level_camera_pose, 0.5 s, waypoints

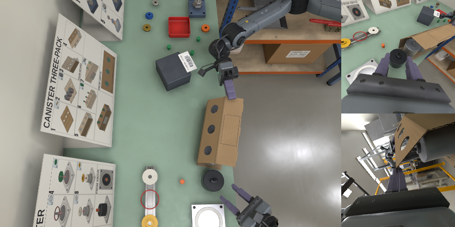R 244 819 346, 14 -5 -99, 14 99 -3, 1. L 211 818 5, -55 57 61, 74 0 67, 44. Base. Camera 954, 2 95 32, 100 -3 0
R561705336514495401514599497001 L553704251445557561574500567044 B500500500

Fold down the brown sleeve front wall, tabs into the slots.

R564709336513508401478597505000
